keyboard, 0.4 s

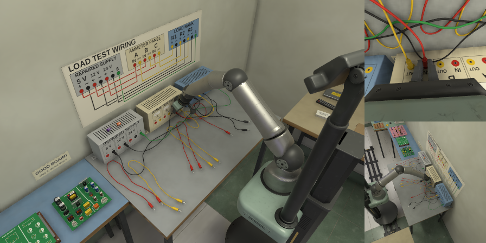R -49 1008 1203, -37 87 34, -68 0 -73, 10. Base. Camera 1868, -1 67 74, 100 1 0

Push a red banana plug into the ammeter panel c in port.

> r1 z16
